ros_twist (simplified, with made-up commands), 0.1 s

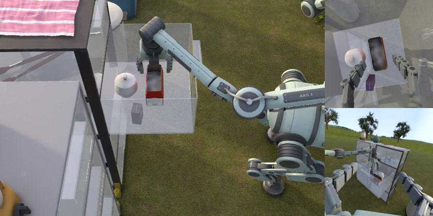R 457 -240 427, 63 78 -7, 78 -63 -5, 116. L 724 95 153, 7 -27 -96, -96 -27 1, 81. Camera 487 902 1045, 15 -58 -80, -97 -24 -1

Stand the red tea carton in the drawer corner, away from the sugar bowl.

right_twist: {linear: {x: 0.000, y: 0.000, z: 0.000}, angular: {x: 0.00, y: 0.00, z: 0.00}}
right_gripper: {position: 0.116}
left_twist: {linear: {x: 0.009, y: -0.012, z: -0.046}, angular: {x: 0.07, y: -0.02, z: -0.02}}
left_gripper: {position: 0.081}
